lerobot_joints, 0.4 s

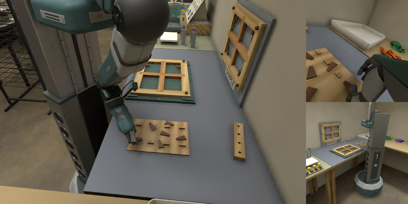R joints 20 100 130 -91 30, 274 -46 839, 23 24 -95, 73 -69 0, 18, tips 17 24 107, 17 70 108, 6 44 74. Torso joints 900. Base. Camera 586 -389 1366, -45 65 -62, 82 58 1
{"j1.pos": 20.1, "j2.pos": 100.1, "j3.pos": 130.0, "j4.pos": -91.2, "j5.pos": 29.8, "grip.pos": 19, "thumb_x.pos": 16.9, "thumb_y.pos": 23.8, "thumb_z.pos": 106.6, "index_x.pos": 16.8, "index_y.pos": 70.5, "index_z.pos": 107.9, "middle_x.pos": 6.4, "middle_y.pos": 43.5, "middle_z.pos": 74.4, "t1.pos": 899.7, "forward.pos": 0.0, "left.pos": 0.0, "turn_left.pos": 0.0}

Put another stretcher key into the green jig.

{"j1.pos": 18.6, "j2.pos": 102.6, "j3.pos": 127.9, "j4.pos": -92.4, "j5.pos": 32.9, "grip.pos": 19, "thumb_x.pos": 16.8, "thumb_y.pos": 23.6, "thumb_z.pos": 106.6, "index_x.pos": 17.2, "index_y.pos": 70.6, "index_z.pos": 108.0, "middle_x.pos": 6.4, "middle_y.pos": 43.5, "middle_z.pos": 74.6, "t1.pos": 899.7, "forward.pos": 0.0, "left.pos": 0.0, "turn_left.pos": 0.0}
